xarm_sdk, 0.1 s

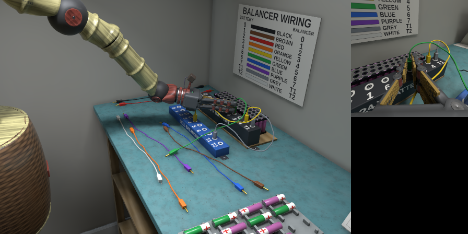R 862 -46 104, 85 -50 -17, -51 -86 2, 10. Base. Camera 239 -877 576, 38 80 -45, 90 -43 0
arm.set_servo_cartesian([862.5, -46.5, 104.2, 174.5, -80.1, -25.0])
arm.set_gripper_position(67)
base.move(0.0, 0.0, 0.0)

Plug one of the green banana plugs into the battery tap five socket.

arm.set_servo_cartesian([860.7, -45.6, 91.9, 175.0, -79.4, -25.1])
arm.set_gripper_position(0)
